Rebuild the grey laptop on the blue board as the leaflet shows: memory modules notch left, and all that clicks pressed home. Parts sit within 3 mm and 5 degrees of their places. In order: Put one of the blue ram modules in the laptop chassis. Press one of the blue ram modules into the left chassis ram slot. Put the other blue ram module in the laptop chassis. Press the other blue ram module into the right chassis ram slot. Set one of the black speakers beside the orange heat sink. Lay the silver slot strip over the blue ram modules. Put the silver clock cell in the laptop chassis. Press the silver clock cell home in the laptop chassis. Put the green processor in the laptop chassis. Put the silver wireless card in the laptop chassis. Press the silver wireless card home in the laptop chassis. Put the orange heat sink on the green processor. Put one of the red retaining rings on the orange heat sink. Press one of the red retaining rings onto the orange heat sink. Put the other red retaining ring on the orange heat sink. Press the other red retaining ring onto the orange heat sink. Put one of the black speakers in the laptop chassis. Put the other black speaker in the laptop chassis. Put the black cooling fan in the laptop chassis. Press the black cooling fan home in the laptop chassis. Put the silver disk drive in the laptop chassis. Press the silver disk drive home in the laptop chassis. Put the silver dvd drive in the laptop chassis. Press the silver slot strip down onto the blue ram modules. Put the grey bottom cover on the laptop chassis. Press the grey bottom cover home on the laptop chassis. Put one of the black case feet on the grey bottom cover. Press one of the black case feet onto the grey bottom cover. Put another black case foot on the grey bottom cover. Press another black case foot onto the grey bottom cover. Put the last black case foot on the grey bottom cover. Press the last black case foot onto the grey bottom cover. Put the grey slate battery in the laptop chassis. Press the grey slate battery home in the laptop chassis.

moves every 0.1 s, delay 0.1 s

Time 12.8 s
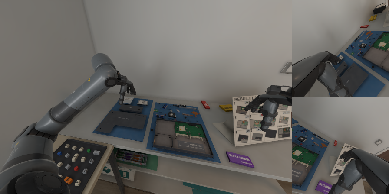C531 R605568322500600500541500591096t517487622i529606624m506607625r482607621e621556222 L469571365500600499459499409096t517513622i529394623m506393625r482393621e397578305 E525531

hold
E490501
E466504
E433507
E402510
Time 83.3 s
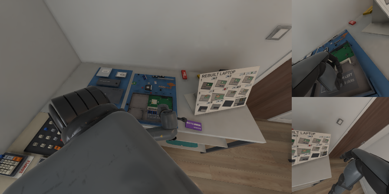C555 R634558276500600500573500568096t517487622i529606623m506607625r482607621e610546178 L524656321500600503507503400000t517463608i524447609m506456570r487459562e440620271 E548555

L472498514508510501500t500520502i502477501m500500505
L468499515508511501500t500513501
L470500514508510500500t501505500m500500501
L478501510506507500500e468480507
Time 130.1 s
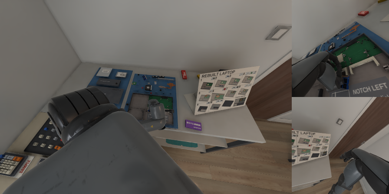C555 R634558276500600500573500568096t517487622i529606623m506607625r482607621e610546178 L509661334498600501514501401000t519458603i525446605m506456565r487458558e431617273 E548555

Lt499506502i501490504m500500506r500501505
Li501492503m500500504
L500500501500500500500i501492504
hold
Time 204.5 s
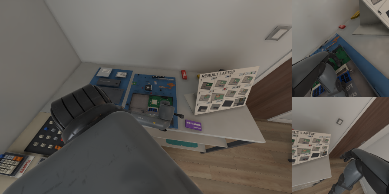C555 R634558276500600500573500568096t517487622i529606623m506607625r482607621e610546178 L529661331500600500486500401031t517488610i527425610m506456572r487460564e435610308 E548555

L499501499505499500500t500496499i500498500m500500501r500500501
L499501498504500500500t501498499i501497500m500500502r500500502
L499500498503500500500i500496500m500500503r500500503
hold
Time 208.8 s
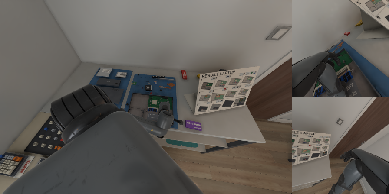C555 R634558276500600500573500568096t517487622i529606623m506607625r482607621e610546178 L528659330503598519487519403032t517486609i527421611m506456575r487460567e434610307 E548555

L500504501493500502500
L500505501491500502500
L500505500491500502500t500501501i500501500
L499506499494500501500t500496499i500504499m500500499r500500499e501499503
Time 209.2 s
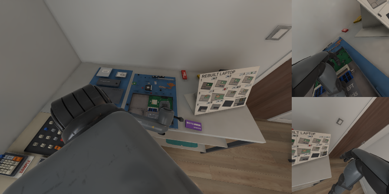C555 R634558276500600500573500568096t517487622i529606623m506607625r482607621e610546178 L528660330501600508487508401032t517487609i527421611m506456575r487460567e434610307 E548555

L500506498t500490499i499510498m500500497r500500497
L500504499498500501500t501482496i499517494
L500503501497500501500t502477493i499520490m500500497r500500497
L500502502t500503500i500498500m500500502r500500502
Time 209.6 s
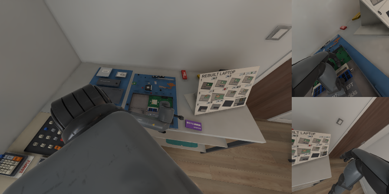C555 R634558276500600500573500568096t517487622i529606623m506607625r482607621e610546178 L528660330500600503487503401016t518475607i526429609m506456572r487460564e435609308 E548555

L500501500498500500500t499509502i500498501m500500503
Li501494503
L499500499t499504501i500499501
L500501502t500499500i500503499
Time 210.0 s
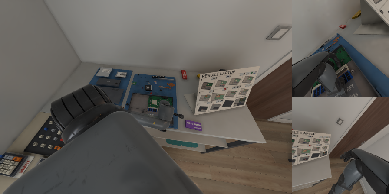C555 R634558276500600500573500568096t517487622i529606623m506607625r482607621e610546178 L528661330500600500487500401020t517478607i526428609m506456575r487460566e435609308 E548555

L501501504t500493499i499509497m500500497r500500498
Lt502484496i499517493r500500497
Lt503475491i498523488m500500497
Lt503477490i498521487m500500497r500500497
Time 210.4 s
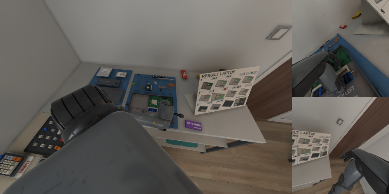C555 R634558276500600500573500568096t517487622i529606623m506607625r482607621e610546177 L528661331500600501487501401007t518469605i526436607m506456572r487460564e435609308 E548555

Lt502484493i498520488m500500497r500500497
L499499494500501500500t498516506i501494503m500500504r500500503
Lt498519507i501491504
Lt498517507i501490505
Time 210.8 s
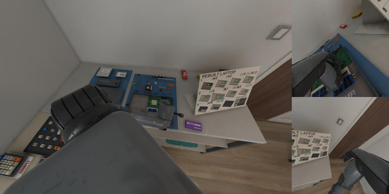C555 R634558276500600500573500568096t517487622i529606623m506607625r482607621e610546177 L528661332499600501487500401000t519460603i525441606m506456572r487460564e435609308 E548555

L500499499r500500502
L500500501499500500500i500500501
Li500502499
hold
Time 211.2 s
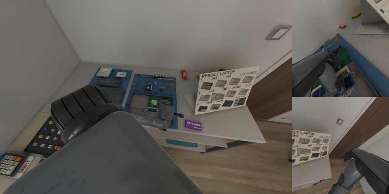C555 R634558276500600500573500568096t517487622i529606623m506607625r482607621e610546178 L528661331500600500487500401012t517473608i526433610m506456575r487460567e435609308 E548555

hold
L500500501t500502500i500498499
L501498502t500503500i500498500
L500491501500502500500t500503500
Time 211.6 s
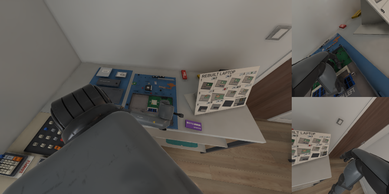C555 R634558276500600500573500568096t517487622i529606623m506607625r482607621e610546178 L528661332499600500487500401012t517474608i526434609m506456575r487460567e435609308 E548555

L499485499500506500500t500503500i500497500
L498488496501515500500t500507500i501492500
L498494492501523499500t500508500i501491500
L498499491500527499500e478475516
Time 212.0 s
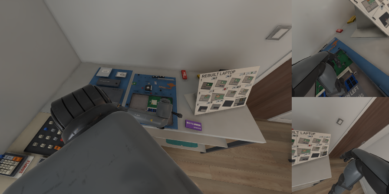C555 R634558276500600500573500568096t517487622i529606623m506607625r482607621e610546178 L528656331499600501471501404021t517479607i526428609m506456575r487460567e431606310 E548555

L498500491500528500500e479472517
L498500491500528500500e482471516
L498500491500528499500
L498500491500528499500
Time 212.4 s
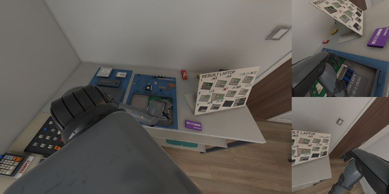C555 R634559276500600500573500568096t517487622i529606623m506607625r482607621e610546178 L527656326500600501434501425027t517483607i527423609m506456575r487460567e423595317 E548555

L498500491499528499500
L498500492499528499500
L498500492500528499500
L498500492500528499500
